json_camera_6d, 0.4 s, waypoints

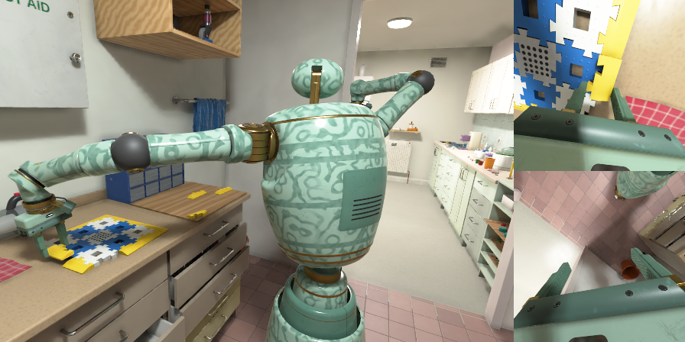R 476 -184 1331, -4 97 24, -86 9 -50, 110. L -568 214 758, 1 94 35, -37 33 -87, 44. Base. Camera 445, 4 -97 -24
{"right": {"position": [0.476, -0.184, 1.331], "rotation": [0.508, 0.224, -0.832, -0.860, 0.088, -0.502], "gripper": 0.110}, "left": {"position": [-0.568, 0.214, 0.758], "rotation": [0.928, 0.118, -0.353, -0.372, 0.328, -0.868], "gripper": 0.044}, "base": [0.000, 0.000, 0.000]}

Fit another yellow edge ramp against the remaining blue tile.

{"right": {"position": [0.476, -0.184, 1.331], "rotation": [0.508, 0.224, -0.831, -0.860, 0.087, -0.502], "gripper": 0.110}, "left": {"position": [-0.571, 0.221, 0.758], "rotation": [0.928, 0.124, -0.352, -0.373, 0.322, -0.870], "gripper": 0.038}, "base": [0.000, 0.000, 0.000]}
